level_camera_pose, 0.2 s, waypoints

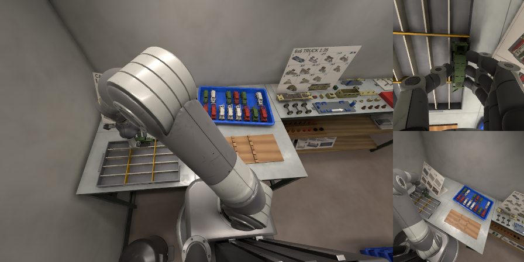R -305 677 387, -1 100 7, -8 -7 99, 21, tips 0 -23 176, 30 21 178, 0 21 178, -30 21 178. Base. Head -5 57. Camera 770, 0 84 54, 100 0 0
R424669347499600507492493599021t500500500i500500500m500500500r500500500 B500500500 E500500

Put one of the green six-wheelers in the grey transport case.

R424675347499600507493493599006t500519492i500489496m500490496r500490497
